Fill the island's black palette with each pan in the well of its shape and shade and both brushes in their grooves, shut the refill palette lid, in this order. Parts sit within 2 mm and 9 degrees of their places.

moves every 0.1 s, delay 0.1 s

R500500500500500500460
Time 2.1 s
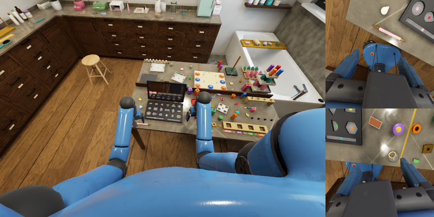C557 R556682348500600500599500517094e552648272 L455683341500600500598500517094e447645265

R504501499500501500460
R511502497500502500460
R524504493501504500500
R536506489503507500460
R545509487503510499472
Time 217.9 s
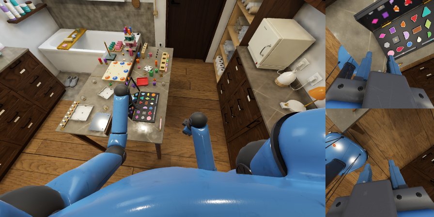C557 R539673325497598521555484582042e552648239 L448674362500599511571492570037e445640279

B505457541
B505454543
B505452545
B505451547
B505450548
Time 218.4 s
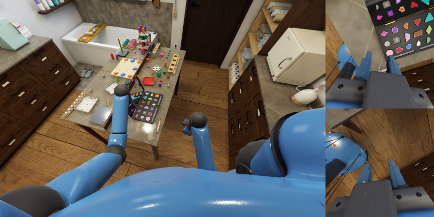C557 R538673325497598521555484582042e552648239 L448674362500599511571492570037e444640279

B505448550
B506446552
B506445553
B506444554
B507442555
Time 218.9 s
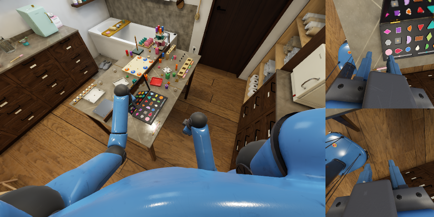C557 R538673325497598521555484582042e551648239 L448674362500599511571492570037e444640280

B507440556
B507440557
B507440558
B507438559
B507437560
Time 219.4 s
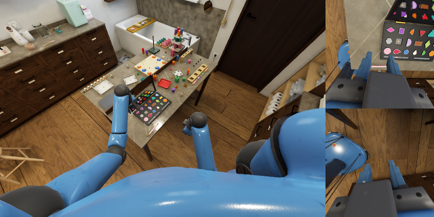C557 R538673325497598521555484582042e550648239 L448674362500599511571492570037e443640280

B507437561
B508436562
B508435562
B508435562
B507435562
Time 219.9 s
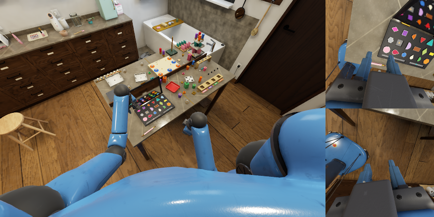C557 R538673325497598521555484582042e551648239 L448674362500599511571492570037e443640280

B507435562
B508435562
B508435562
B508435562
B508436562
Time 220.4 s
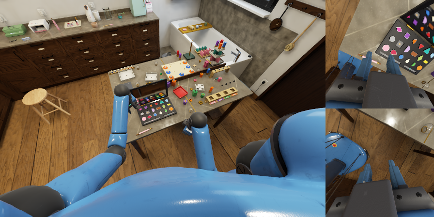C557 R538673325497598521555484582042e551648239 L448674362500599511571492570037e443640280

B508436561
B507436561
B507437561
B507438560
B507438558
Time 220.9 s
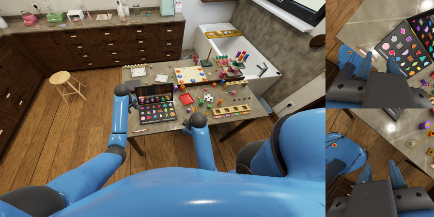C557 R538673325497598521555484582042e550648239 L448674362500599511571492570037e443640280

B507439557
B507441557
B507442556
B506443555
B506444554
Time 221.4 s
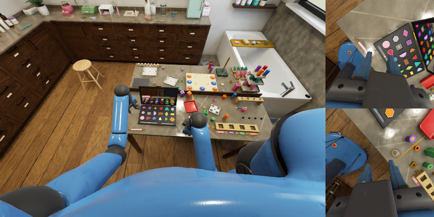C557 R538673325497598521555484582042e551648239 L448674362500599511571492570037e443640279

B506445552
B506447551
B505449549
B505450547
B505452546
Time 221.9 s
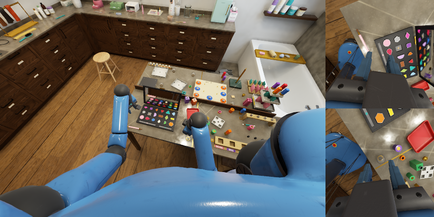C557 R538673325497598521555484582042e551648239 L448674362500599511571492570037e443640279

B505454544
B504456542
B504458540
B504460539
B504462536
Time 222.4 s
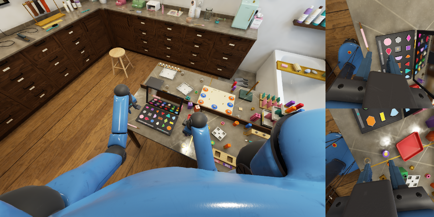C557 R538673325497598521555484582042e552648239 L448674362500599511571492570037e444640279

B503464534
B503466532
B502469530
B502471528
B502474525
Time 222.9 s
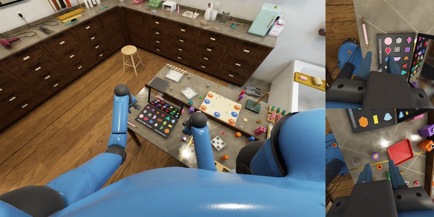C558 R538673324497598521555484582042e552648239 L448674361500599511571492570037e444640279

B502476523
B502479520
B502481518
B501483516
B501486513
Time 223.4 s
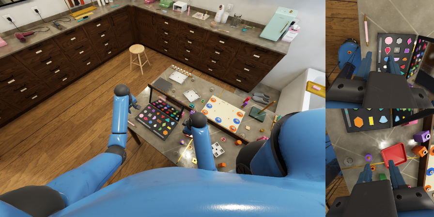C557 R538673324497598521555484582042e553648240 L448674361500599511571492570037e445640279

B501489510
B501492508
B500494506
B500497503
hold
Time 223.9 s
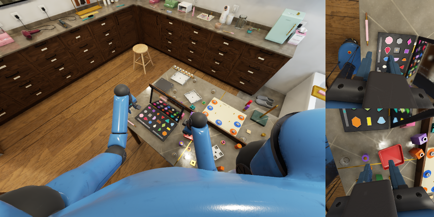C557 R538673324497598521555484582042e553648240 L448674361500599511571492570037e445640279

hold
R500501500 L500502500
R500508500e500508500 L500508500e500508500
R500516500e500517500 L500516500e500517500
R500522500e500521499 L500522499e500522499
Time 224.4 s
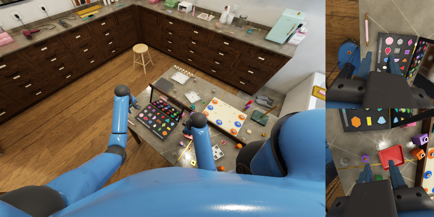C557 R539674325497598521555484582042e554647240 L448674362500599511571492570037e446639279

R500525500e500520498 L500524500e500521499
R500523499e500520498 L500523500e500520499
R500520500e500520500 L500520500e500520500
R500515500e499520502 L500515500e500519501
R500507500e499515503 L500508500e500514502
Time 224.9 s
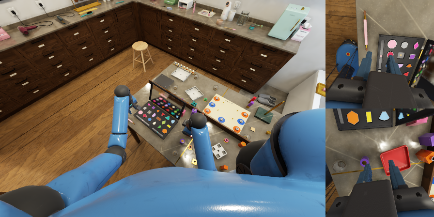C557 R538675325497598521555484582042e554647239 L448675362500599511571492570037e446639278

R500501500 L500501500
hold
hold
hold
R509501500 L500502488
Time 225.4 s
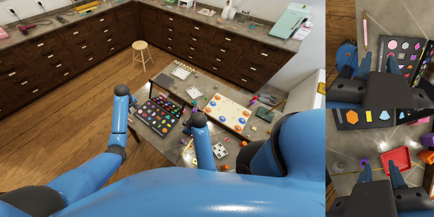C557 R538673325497598521555484582042e554648240 L448674362500599511571492570037e446640279

R521501502 L500504475
R535501503499500500500 L499507457502500500500
R547502504 L499509442503500500500
R556503505500500499500 L499510434502500500500
R561503505500500498500 L499511431
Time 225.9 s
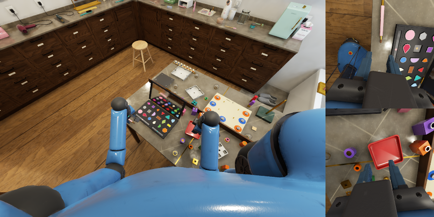C558 R556674326496598520555485582042e550648241 L447677340500599514571489570037e445647261

R562503506501500497500 L499511433498500500500
R563503507501500496500 L499511438496500500500
R563503507500500495500 L499509452
R563503507499500495500 L500505469
R563503507498501496500 L500502485
